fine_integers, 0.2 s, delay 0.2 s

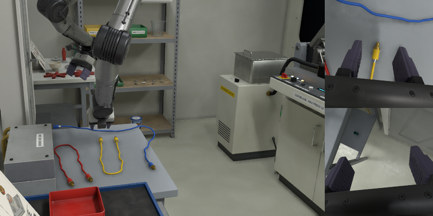R 245 -277 195, 50 32 -81, 54 -84 0, 94. L 198 123 87, -4 -70 -71, -100 6 0, 53. Base. Camera 424 1609 666, -30 -90 -32, -95 30 3
24513,-27719,19538,-27190,-8043,-8860,9400,19832,12278,8670,17009,-18155,6969,5337,0,0,0

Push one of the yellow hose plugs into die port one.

24518,-27738,19546,-27192,-8045,-8862,9400,19671,12433,8220,17038,-18131,6984,5337,5,-19,2
